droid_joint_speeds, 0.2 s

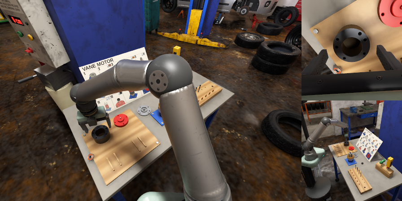R joints -24 37 39 95 -26 58 53, 379 422 80, 0 0 -100, 31 -95 0, 97. Torso joints 489. Base. Head 2 45. Camera 14 153 645, 70 3 -71, 4 -100 0

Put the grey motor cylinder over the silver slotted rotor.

[0.03, 0.16, 0.04, 0.08, -0.18, -0.15, 0.14, 0.12, 0.000, 0.000, 0.000, 0.00, 0.00, 0.00]
